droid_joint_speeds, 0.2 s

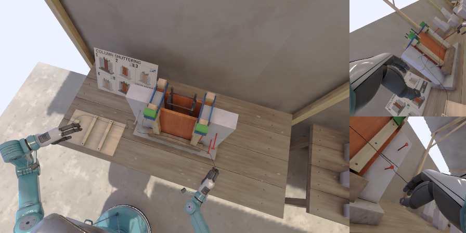R joints 65 81 -81 116 133 70 -43, 613 -456 123, 87 -19 -46, 39 -32 87, 18, tips 15 31 124, 21 64 125, 4 63 125. L joints 76 44 0 122 78 -87 2, 556 236 363, 50 -28 -82, -57 61 -56, 66, tips 15 -6 125, 21 -87 126, 4 -87 126. Torso joints 96. Base. Camera 460 -260 1203, 35 8 -93, 29 -96 2

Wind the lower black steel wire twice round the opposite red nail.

[0.02, 0.03, 0.02, 0.00, 0.02, -0.07, -0.03, 0.83, 0.000, 0.013, 0.001, 0.000, -0.012, 0.000, 0.003, -0.009, 0.000, 0.00, 0.00, 0.00, 0.00, 0.00, 0.00, 0.00, 0.31, 0.000, 0.000, 0.000, 0.000, 0.000, 0.000, 0.000, 0.000, 0.000, 0.000, 0.000, 0.000, 0.00]
